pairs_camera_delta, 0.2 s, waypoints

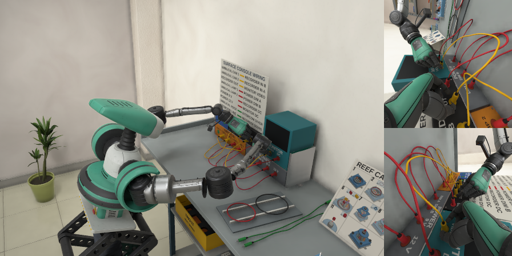R 370 120 1639, 65 45 61, -49 -37 79, 12, tips 18 28 125, 15 66 125, 7 44 67, -10 42 57, -22 41 52. L 291 54 1763, 61 51 61, -48 -38 79, 14, tips 15 -26 125, 15 -67 126, 6 -43 74, -10 -40 66, -21 -39 59. Base. Camera 948, 0 -90 -43

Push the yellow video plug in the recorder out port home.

R: position x=+0 y=+1 z=+1 rotation rx=+0.0 ry=-0.4 rz=+0.1 thumb thumb_x=-1 thumb_y=-2 thumb_z=+0 index index_x=+0 index_y=+1 index_z=+0 middle middle_x=+0 middle_y=-2 middle_z=+5 ring ring_x=+0 ring_y=-3 ring_z=+6 little little_x=+1 little_y=-1 little_z=+7 | L: position x=-18 y=+6 z=-8 rotation rx=-0.3 ry=+0.3 rz=+0.5 grip=-1 thumb thumb_x=+0 thumb_y=+0 thumb_z=+0 index index_x=+0 index_y=+1 index_z=+0 middle middle_x=+0 middle_y=+0 middle_z=+0 ring ring_x=+0 ring_y=+0 ring_z=+0 little little_x=+1 little_y=+0 little_z=+0 | base forward=+0 left=+0 turn_left=+0.0
